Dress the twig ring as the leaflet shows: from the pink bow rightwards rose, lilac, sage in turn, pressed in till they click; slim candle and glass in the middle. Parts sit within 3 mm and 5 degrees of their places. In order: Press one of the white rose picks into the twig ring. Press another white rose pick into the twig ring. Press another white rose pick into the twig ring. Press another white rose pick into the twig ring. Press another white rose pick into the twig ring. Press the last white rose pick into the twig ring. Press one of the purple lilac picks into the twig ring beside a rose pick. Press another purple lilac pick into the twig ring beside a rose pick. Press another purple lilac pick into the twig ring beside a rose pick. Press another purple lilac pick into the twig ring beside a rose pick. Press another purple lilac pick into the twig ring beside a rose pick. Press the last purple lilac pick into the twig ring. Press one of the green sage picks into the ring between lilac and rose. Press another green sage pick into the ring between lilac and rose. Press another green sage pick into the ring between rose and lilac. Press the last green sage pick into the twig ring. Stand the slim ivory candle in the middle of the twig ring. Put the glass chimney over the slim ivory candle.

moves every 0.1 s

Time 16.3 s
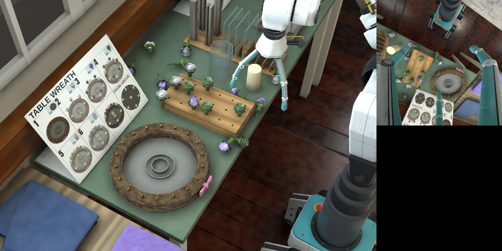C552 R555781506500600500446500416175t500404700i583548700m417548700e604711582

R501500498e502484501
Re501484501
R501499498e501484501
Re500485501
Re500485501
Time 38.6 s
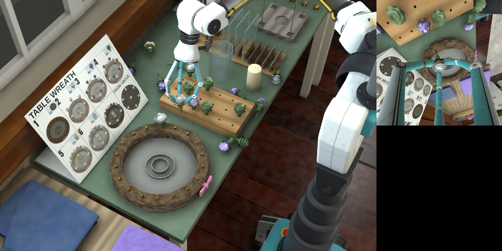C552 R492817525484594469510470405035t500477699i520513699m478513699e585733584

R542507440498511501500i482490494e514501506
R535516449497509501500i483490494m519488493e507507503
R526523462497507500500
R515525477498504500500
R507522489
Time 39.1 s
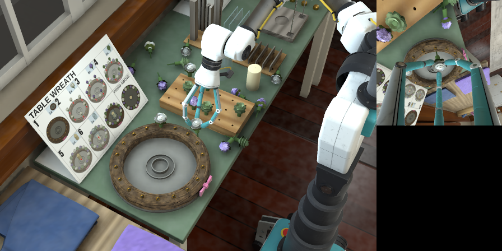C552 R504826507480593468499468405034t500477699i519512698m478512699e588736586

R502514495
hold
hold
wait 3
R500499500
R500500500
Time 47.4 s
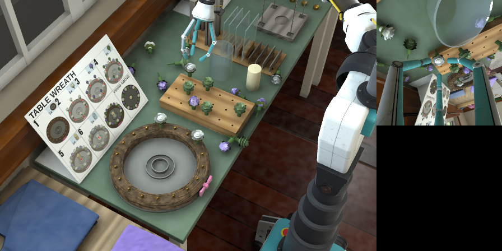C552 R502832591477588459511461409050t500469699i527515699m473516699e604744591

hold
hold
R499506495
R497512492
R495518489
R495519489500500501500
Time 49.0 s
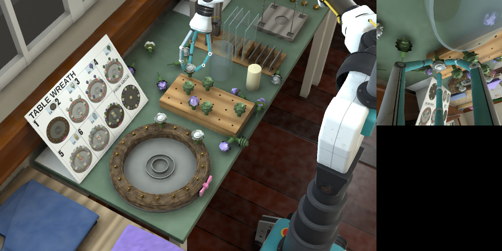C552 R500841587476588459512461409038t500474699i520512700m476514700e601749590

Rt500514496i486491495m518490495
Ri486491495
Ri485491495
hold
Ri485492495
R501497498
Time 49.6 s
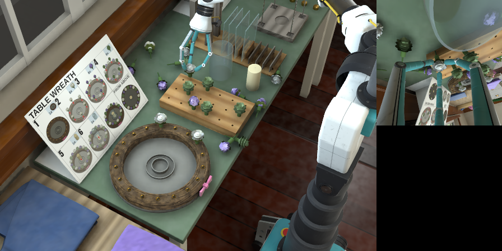C552 R500841587476588459512461409035t500477699i519511699m478513699e601749590

R501486498
R500473498e502486501
R498462496
R495460490
R484468475500499499500
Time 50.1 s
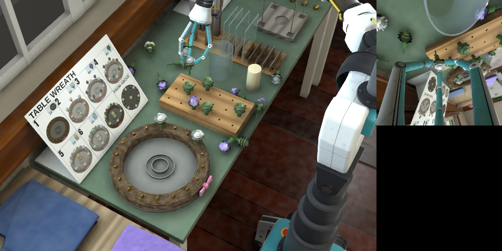C552 R499831586476588459512461409035t500477699i519511699m478513699e603743591

R472477459
R460487443501499498500e465494489
R453491434502499498500e455492484
R450493430503498498500e449493479
R450493429503498498500e445493474
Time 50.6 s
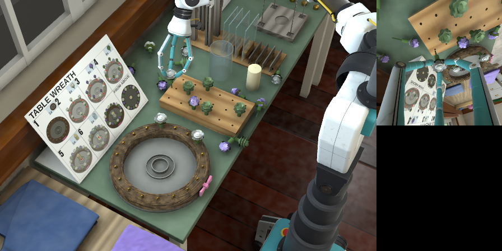C552 R480824560480590461513463408035t500477699i519511699m478513699e587739586

R451494429503498498500i484493495m516489495e445496470
R451494429503498498500e442497464
R451495429503497498500e444500459
R450494429e442501453
R451495430502498499500e444501447
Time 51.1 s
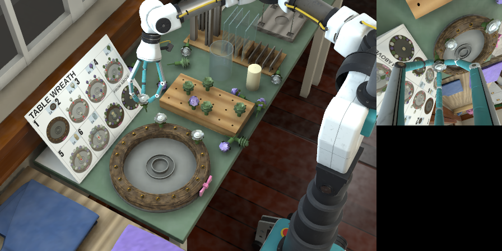C552 R458822529485592464515466407035t500477699i519512699m478513699e561737569

R453496432502498499500
R459501441
R467508452
R479515469t500511498i485492495m517491495
R490518484
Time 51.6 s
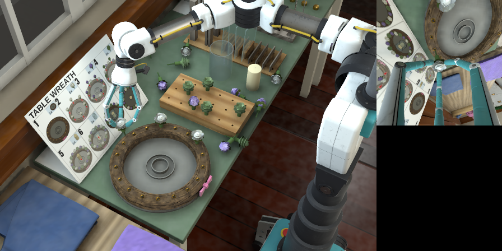C552 R442826508487593465516467407035t500477699i519512699m478513699e543741547

R498514495
Re498502497
hold
hold
R500499498501500500500
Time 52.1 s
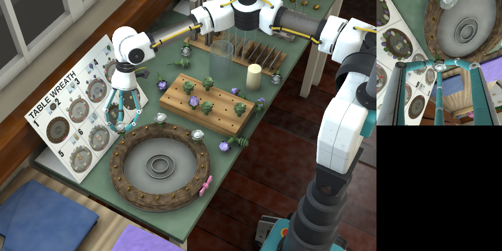C552 R442828507486593465516467407035t500477699i519512699m478513699e542743546

R500499498
hold
R501499499t500513496i481489493m520488493
R502501499499500503500t500521493i472484488m530483488
R503503500498500505500t500523492i470483486m532482486
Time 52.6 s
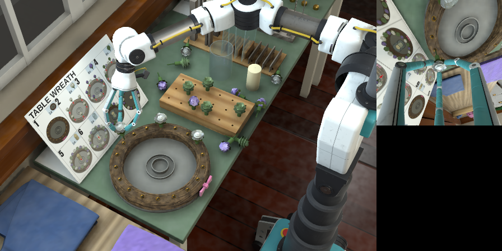C552 R442829507485593465516468407034t500477699i519511699m478513699e542742546

R505505501497500507500
R505505500497500507500i469483487
R503505499
R502505499
R500506498
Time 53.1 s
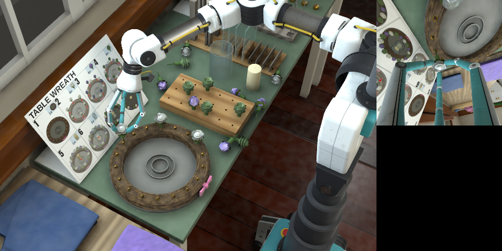C552 R443831508478590462519466408033t500478698i518511699m479513699e547744553

R500506498
R501506498
R501506498
R501506499
R501506499
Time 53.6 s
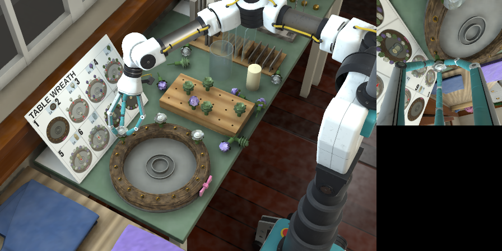C552 R443835508478590462519466408033t500478698i518511699m479513699e547746553

R500506499
R501506499
R501506499
R501506499
R501506499
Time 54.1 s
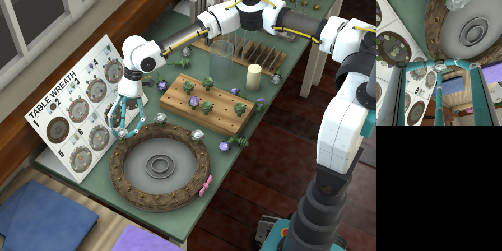C552 R443838508478590462519466408033t500478698i518511699m479513699e547748552

R501506499
R501506499
R501506499
R501506499
R501507498t500525492i465482484m537480484
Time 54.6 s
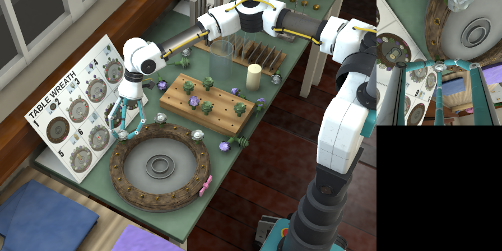C552 R443840508477590462519466408033t500479698i518512699m478513699e547750552

R501509498t500528490i461479481m541477481
R501511498t500531488i457476478m545475477
R501511498
R501510498501500499500t500529489m544475478
Ri458475478
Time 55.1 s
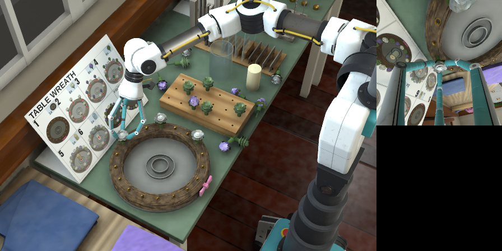C552 R442840508477589462519466408033t500480697i518513698m478514698e546751552

Rt500531487i459474478m543473479
hold
R499500499500500500500
hold
hold
hold
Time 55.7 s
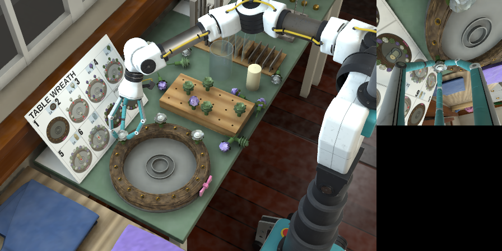C552 R442840508477589461519465408032t500481697i518513699m478514699e547751552

R500499499
hold
R500499499
hold
hold
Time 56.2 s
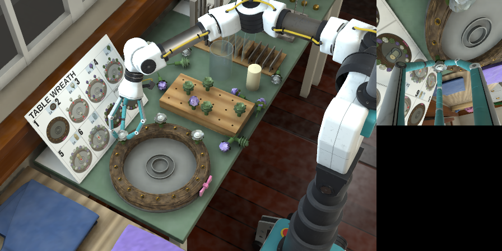C552 R442840508477589461519465408032t500480697i518512699m478514699e547751552

R501499499
hold
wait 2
R500501499t500521493i472483488m529483489
R501505498501500499500t500505498i493496498m507496498
R501509497t500499500i501500500m499500500
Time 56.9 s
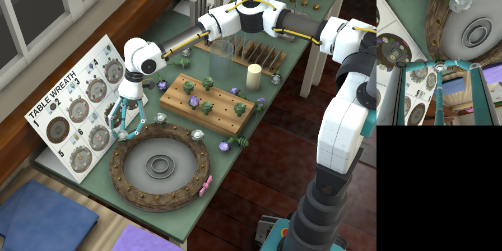C552 R442840508477589461519465408034t500480697i518513699m478514699e547751552

R501509497t500498500i501500500m499500500
R501508497501500499500t500498500i502500500m499500500
hold
hold
Rm503499500
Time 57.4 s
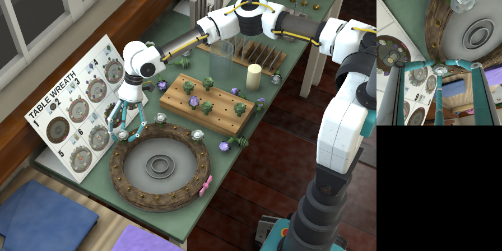C552 R443843508478590462519466408040t500477697i521514699m473516699e546753551

R502496500m503499500
R503491502m504499500
R505486505m504499499
R506482509501500500500
R510482515502501499500t500495500i505503500m502500498
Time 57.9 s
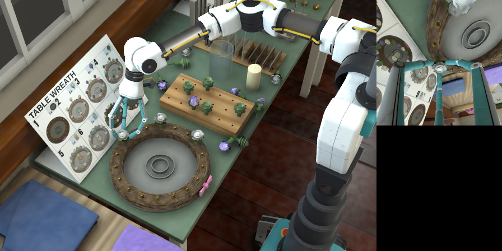C552 R444839509478590462519466408040t500477697i521514699m474516699e548750554

R514484525506503497500t500492501i507503500m499501499e509482513
R520488536510504495500t500492502i507502501m496501500e510477514
R525493549515506493500t500495502m497500501e511476514
R529498557517507492500m498500501e512478514
R531502563518507492500e513481514
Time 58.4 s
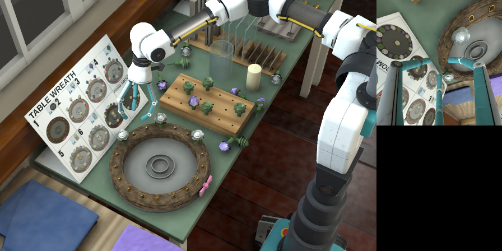C552 R453836528483596479510480403053t500468699i528517700m471517699e553741561

R532503565518507493500t500499500e515484515
R533504565517507493500e516488515
R533504566517507494500e514491514
R533505566516506494500e514492513
R533505566516506495500e514494513
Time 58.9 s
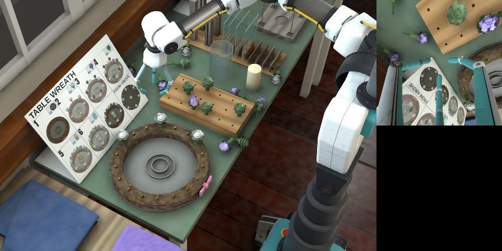C552 R466838556490600503500503400054t500467699i529517700m471517699e561734568

R533506566516506495500e513497512
R532505566517506495500e512498510
R533506566517506495500
R532506565518507495500e515512512
R532507564518507496500e513517512
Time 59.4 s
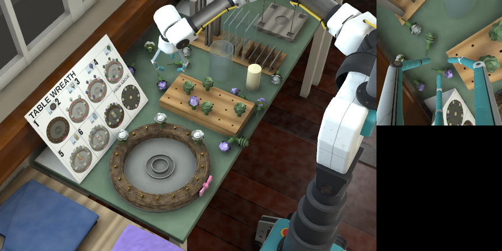C552 R483841591500595530491530405054t500467699i529517700m471517699e567733573

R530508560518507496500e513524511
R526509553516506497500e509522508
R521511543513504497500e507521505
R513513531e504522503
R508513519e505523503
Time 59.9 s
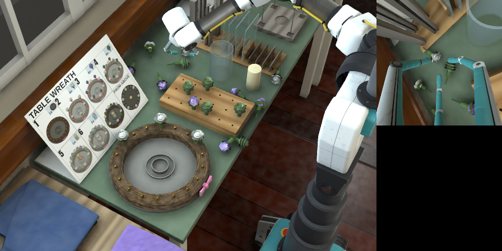C552 R494845615508587549486549414054t500467699i529517700m471517699e572742577

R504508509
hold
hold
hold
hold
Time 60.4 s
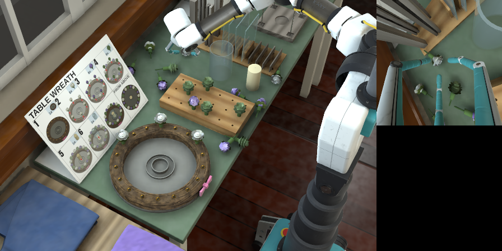C552 R495848618508587549486550415054t500467699i529517700m471517699e573746578

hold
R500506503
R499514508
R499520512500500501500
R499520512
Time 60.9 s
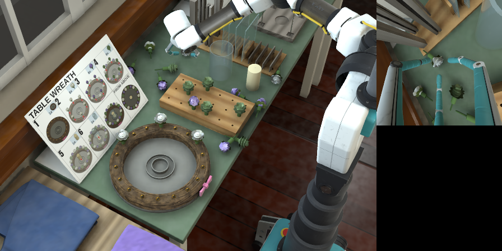C552 R495852620508587549486550415054t500467699i529517700m471517699e572749577

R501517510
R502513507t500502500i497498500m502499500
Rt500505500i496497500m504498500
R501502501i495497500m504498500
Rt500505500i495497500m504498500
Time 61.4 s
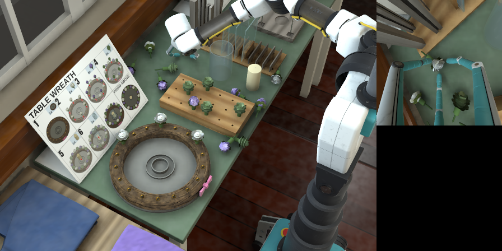C552 R495858624508587549486550414047t500470699i525515700m474516699e572753576

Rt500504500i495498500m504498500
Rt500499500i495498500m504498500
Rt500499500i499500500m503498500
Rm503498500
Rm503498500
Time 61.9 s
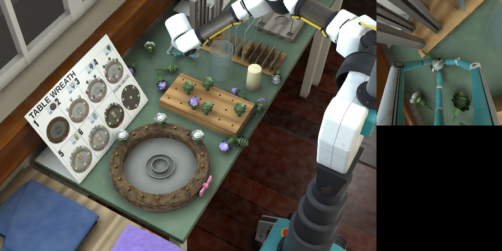C552 R495858624508587549486550415039t500471699i520513700m479512699e572753576

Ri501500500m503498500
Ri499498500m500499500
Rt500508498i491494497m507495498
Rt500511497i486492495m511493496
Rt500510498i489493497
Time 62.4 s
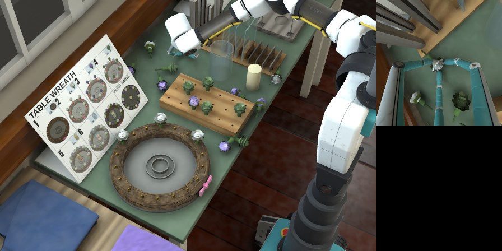C552 R495858624508587549486550415036t500472699i519512699m481511699e572753576

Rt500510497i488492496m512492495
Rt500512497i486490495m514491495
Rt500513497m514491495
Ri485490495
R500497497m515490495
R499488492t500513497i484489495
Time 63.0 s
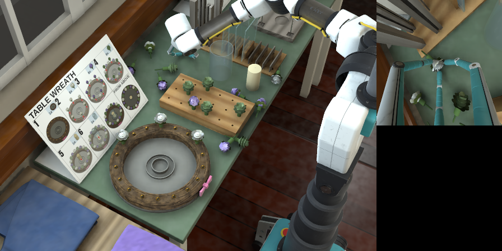C552 R495858624508587549486550415034t500473699i519511699m482511699e572753576

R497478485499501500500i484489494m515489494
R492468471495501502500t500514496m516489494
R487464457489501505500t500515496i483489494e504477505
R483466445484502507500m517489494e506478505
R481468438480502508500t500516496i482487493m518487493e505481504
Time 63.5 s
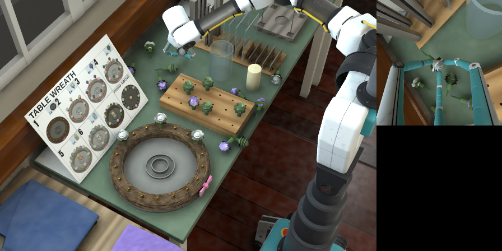C552 R490846610504592540482540410034t500473699i519511699m482511699e574745578

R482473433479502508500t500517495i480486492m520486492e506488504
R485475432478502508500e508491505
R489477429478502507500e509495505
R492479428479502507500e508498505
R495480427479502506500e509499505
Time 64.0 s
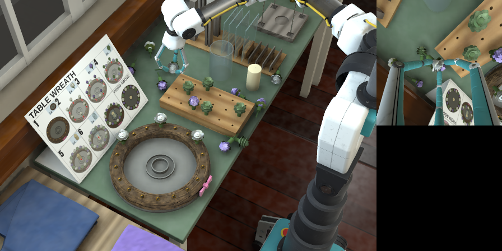C552 R483837581493599512477510403034t500473698i519511699m482511699e577740580

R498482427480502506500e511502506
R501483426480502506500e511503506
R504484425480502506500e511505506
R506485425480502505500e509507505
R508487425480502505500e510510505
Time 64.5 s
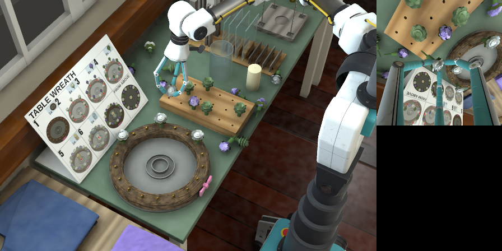C552 R482829543483596480474476406034t500473698i519511699m482511699e582741583

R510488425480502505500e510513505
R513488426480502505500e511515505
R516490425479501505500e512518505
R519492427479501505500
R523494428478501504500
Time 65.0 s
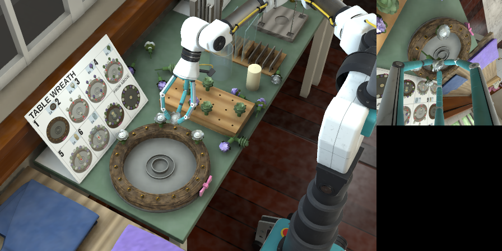C552 R487824509475585453474447419034t500473698i519511699m482511699e586747585

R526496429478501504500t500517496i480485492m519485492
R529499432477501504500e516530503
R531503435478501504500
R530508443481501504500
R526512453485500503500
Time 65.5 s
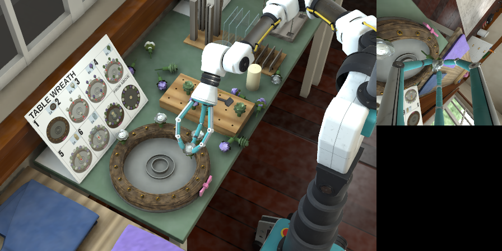C552 R499823478469564430477423440034t500473699i518511699m482510699e592760585

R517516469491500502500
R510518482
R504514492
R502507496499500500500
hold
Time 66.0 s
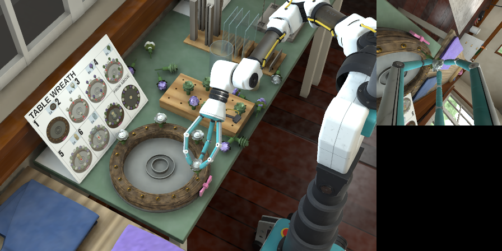C552 R503829470468557425478418447034t500473699i518511699m482510699e593768584

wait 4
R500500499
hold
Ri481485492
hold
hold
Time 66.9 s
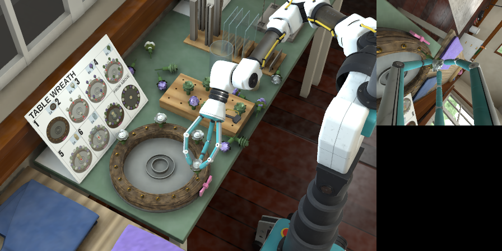C552 R503829470468557424478418447034t500472699i519510699m482510699e593769584

R501501498500500501500t500527492i471479486m529479486
R501504498500500502500t500532489i464476482m535476482
R502506499500500504500t500533488i464476481m535476481
R501506499500500504500i464476481
R501506499t500532489m535475481
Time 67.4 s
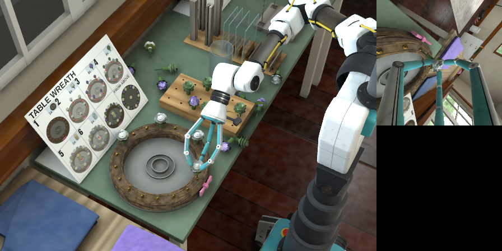C552 R504831470466556424482417447032t500473698i518510699m483510698e595771584

R500506498
R500506498
R501506498
R501506499
R500507499
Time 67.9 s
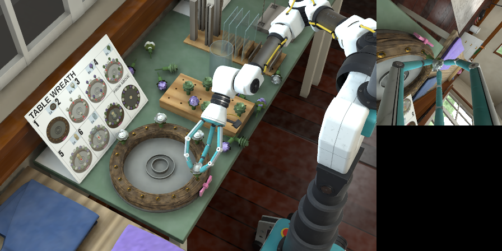C552 R504834470466555424482417448032t500473698i518511699m483510698e595772583

R500507499
R500507498
R500506498i465474481
R500506499e501500500
R500506499e501500500
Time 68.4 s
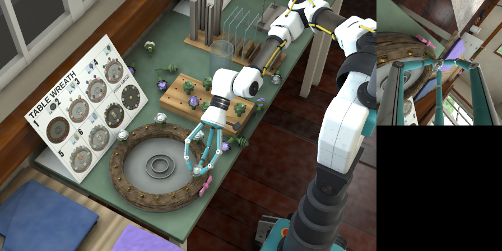C552 R504838470466555424482417448032t500473698i518510699m483510698e595774583

R500507499e500500500
R500507498
R500506499
R500505498
R500507498i466473481
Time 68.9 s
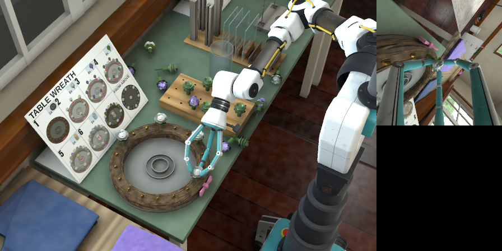C552 R504840470466555424482417448032t500474698i518511699m483510698e595774582

R499509498
R499511498
R499512498
R499513498i461476481m537477481
R499499498501500500500
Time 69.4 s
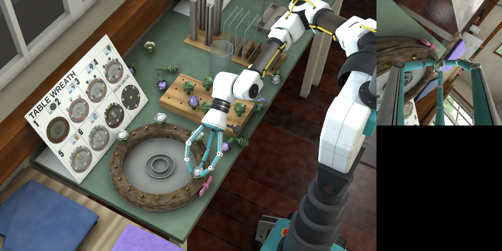C552 R504841470465554423483416448033t500478697i518515699m483515698e595775582

R499498497
hold
hold
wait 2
R500499498
hold
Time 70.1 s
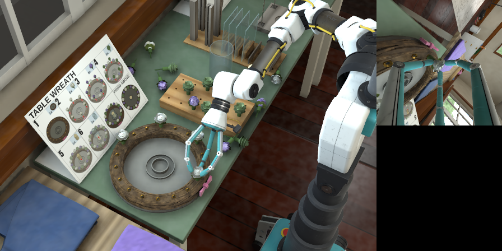C552 R504841470466555424482416448033t500476697i518514699m483513698e595775582

Rt500530489i462476481m537477482
hold
R500499498
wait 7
Rt500529490i464477483m535477483
Rt500514496i482489494m517489494
R499499497t500499500i500500501m500500501
R498499497i501500500m499501500
Rt500499500i501501500m499501500
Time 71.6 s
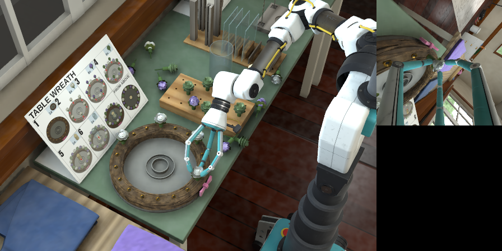C552 R504840470466555424482416448037t500473698i519514699m482513699e596775582

Rt500499500i501501500m499501500
Rt500499500i501501500m498501500
R500500498
hold
hold
R501499498
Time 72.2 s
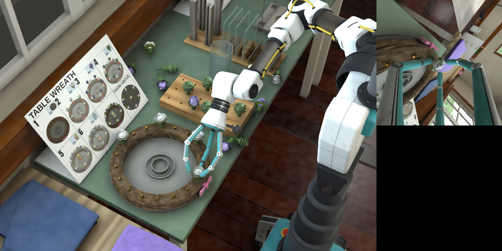C552 R504841470465555424482417448041t500471698i521516699m480515699e595775582

R503495503
R506488510
R512477523
R518466537t500501500i499500500m501500500
R525462549505499499500i502500500m498501500
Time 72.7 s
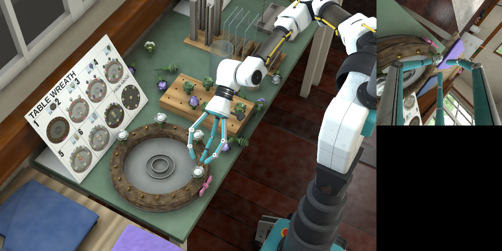C552 R507834477465555424482417448041t500471698i521516699m480515699e602769586

R531464555512497497500t500500501i503500500m496501500
R535473556519494495500i504500500e538455515
R537486554525492494500t500499501m497500500e529459510
R538497553528491493500m498499501e522466506
R539504552530490492500e517472504
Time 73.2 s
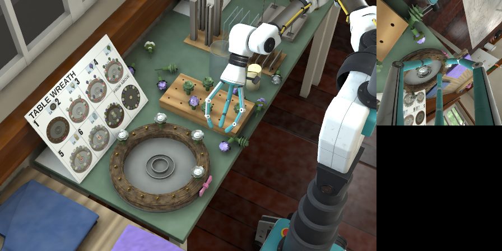C552 R523825503474576440483435426046t500471699i525515699m475515699e618751593

R539507552529490491500i501499500
R539509553529490491500t500499500
R539511552527490490500
R539512552526490490500
R538511551524490490500e512492500
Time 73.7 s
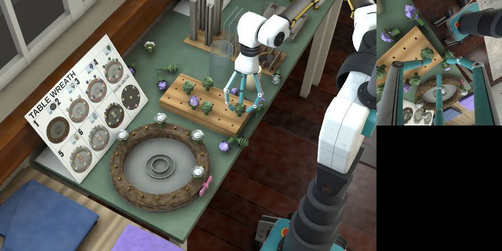C552 R541831529492596473490472404047t500470699i526514699m474515700e625744593

R537511550524490490500e511495500
R537511550524490489500e511496501
R539513550524489488500e508500500
R538513550524490487500e505501500
R536513548524490487500
